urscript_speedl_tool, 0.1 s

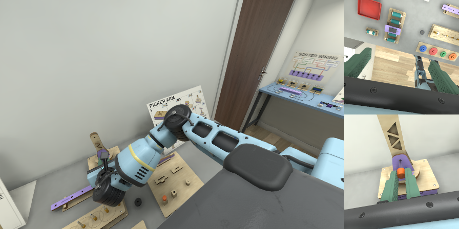R -306 478 337, -55 32 77, 82 0 58, 14. L -517 161 -65, 0 100 0, 80 0 60, 110. Base. Head -37 35. Camera 579, 0 57 82, 100 0 0

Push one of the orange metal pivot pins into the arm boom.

speedl(in_tool([0.003, -0.002, 0.008, 0.00, 0.00, 0.00]), a=5) # right
rq_move(255) # right
speedl(in_tool([0.000, 0.000, 0.000, 0.00, 0.00, 0.00]), a=5) # left
rq_move(0) # left
set_base([0.000, 0.000, 0.00])
set_head([0.00, 0.00])
